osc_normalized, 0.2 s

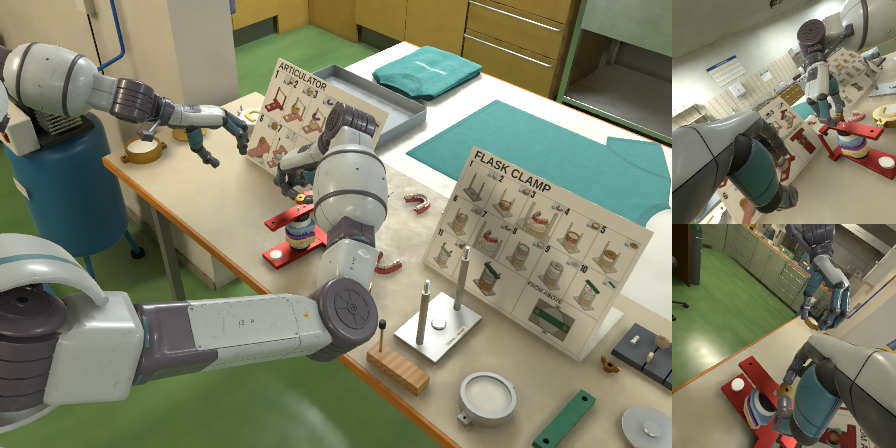R 737 78 144, 0 -1 -100, -28 96 -1, 9, tips 24 36 133, 27 76 135, 9 56 79. L 681 281 202, 33 -16 -93, -85 39 -36, 52, tips 21 -22 153, 30 -94 155, 6 -94 155. Base. Camera -7 -818 1051, 53 55 -64, 72 -69 0

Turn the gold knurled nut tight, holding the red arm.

[-0.007, 0.001, -0.010, 0.000, 0.000, 0.000, 1.00, 0.000, 0.000, 0.000, 0.000, 0.000, 0.000, 0.000, 0.000, 0.000, -0.093, -0.069, 0.002, 0.097, -0.005, -0.131, 0.13, 0.000, 0.000, 0.000, 0.000, 0.000, 0.000, 0.000, 0.000, 0.000, 0.000, 0.000, 0.000]
